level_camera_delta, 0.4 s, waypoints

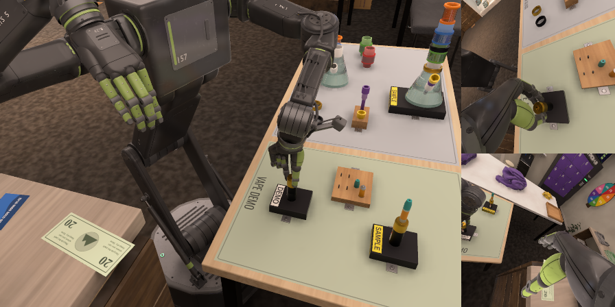R -184 310 525, 0 100 0, 72 0 -70, 96, tips 15 -12 123, 21 106 124, 4 106 125, -13 107 122, -28 104 102. L 118 643 679, 3 96 -27, 10 -27 -96, 22, tips 15 -28 124, 24 -65 126, 5 -66 125, -10 -42 56, -22 -42 51. Base. Camera 738, -4 63 78, 100 7 0

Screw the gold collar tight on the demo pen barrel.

R500500500500500500500 L500500498499477499507t500504500i500496500m500496500r500501501l500500500 B500500500
